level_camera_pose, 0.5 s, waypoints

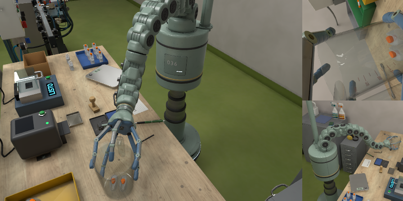R -110 557 393, -6 17 -98, 96 28 -1, 135, tips 0 -63 200, 88 -29 190, 55 76 189, -37 51 198, -51 -16 192. Camera 677, 0 62 79, 100 0 0
R472639348494517402596528499135t500500500i500500500m500500500r500500500l500500500

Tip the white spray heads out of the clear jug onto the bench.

R475633350495520402600495493120t500532498i486505503m493491502r515479499
